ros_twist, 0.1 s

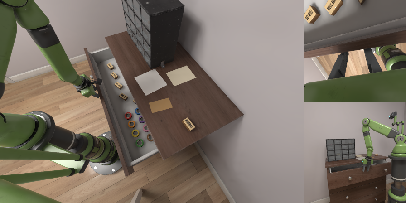R 304 -23 86, 23 -1 -97, -70 -70 -15, 41. Camera 60 -459 698, 43 15 -89, 32 -95 0

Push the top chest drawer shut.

twist: {linear: {x: 0.122, y: -0.117, z: -0.006}, angular: {x: -0.17, y: -0.28, z: -0.05}}
gripper: {position: 0.042}
